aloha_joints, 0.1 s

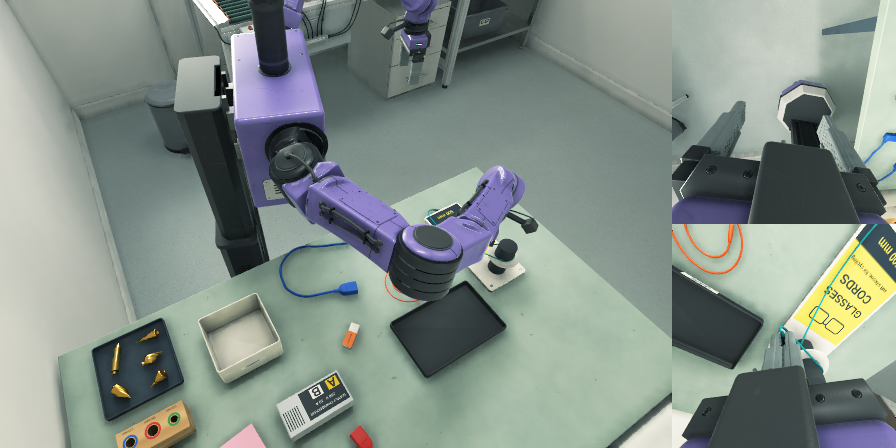R joints 109 63 56 111 -64 -84 -85, 471 -286 110, 2 0 -100, 43 90 1, 5. L joints 152 51 29 114 -35 -86 63, 455 281 249, 0 0 -100, 0 -100 0, 94. Torso joints 770. Base. Camera 36 -790 921, 11 61 -78, 98 -18 0
[2.646, 0.884, 0.502, 1.981, -0.611, -1.498, 1.101, 1.00, 1.911, 1.092, 0.983, 1.933, -1.109, -1.468, -1.485, 0.05, 0.770, 0.000, 0.000, 0.000]

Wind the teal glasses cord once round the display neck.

[2.646, 0.883, 0.503, 1.980, -0.611, -1.498, 1.101, 1.00, 1.955, 1.305, 0.943, 1.937, -1.139, -1.527, -1.648, 0.00, 0.770, 0.000, 0.000, 0.000]
